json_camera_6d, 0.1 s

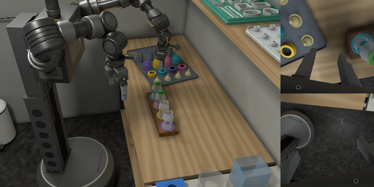R -92 -17 1137, 0 79 61, 49 53 -69, 110. L 131 -164 1680, 0 80 61, -28 58 -76, 42. Base. Camera 1855, 1 -80 -61
{"right": {"position": [-0.092, -0.017, 1.137], "rotation": [0.873, -0.296, 0.388, 0.488, 0.534, -0.690], "gripper": 0.110}, "left": {"position": [0.131, -0.164, 1.680], "rotation": [0.959, 0.174, -0.225, -0.284, 0.580, -0.763], "gripper": 0.042}, "base": [0.000, 0.000, 0.000]}

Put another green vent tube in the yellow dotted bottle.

{"right": {"position": [-0.092, -0.017, 1.137], "rotation": [0.873, -0.296, 0.388, 0.489, 0.533, -0.691], "gripper": 0.110}, "left": {"position": [0.134, -0.196, 1.727], "rotation": [0.960, 0.172, -0.220, -0.279, 0.579, -0.766], "gripper": 0.042}, "base": [0.000, 0.000, 0.000]}
